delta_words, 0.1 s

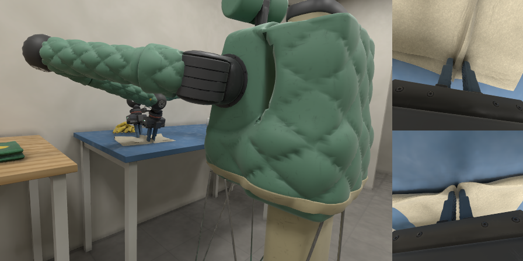R -318 222 1254, 20 96 -22, 72 1 70, 8. L -232 220 1158, -19 96 20, 72 0 69, 19. Base. Camera 1040, 1 14 99, 100 -4 0

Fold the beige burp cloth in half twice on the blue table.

R right 1 down 3 tipaway 0 close 1 L left 3 up 2 near 2 tipnear 2 tipright 2 open 8
